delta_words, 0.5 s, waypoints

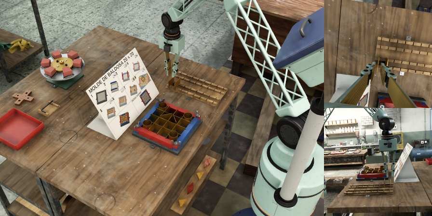R 49 1299 1702, 0 100 -1, 86 0 -51, 20. Base. Camera 1403, 0 68 73, 100 0 0

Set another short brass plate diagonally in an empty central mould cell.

R down 35 tipaway 0 B500500500
